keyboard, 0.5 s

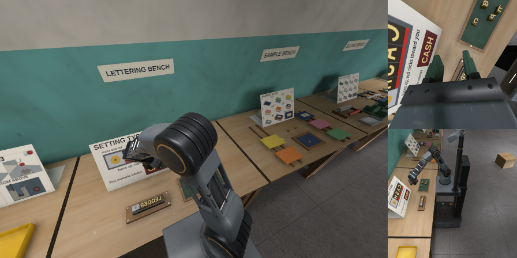R -166 565 388, 35 87 35, 81 -10 -58, 42. Base. Camera 792, 0 66 75, 100 0 0

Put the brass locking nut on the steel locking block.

> d49 f2 w101 k9 q13 l2 z2
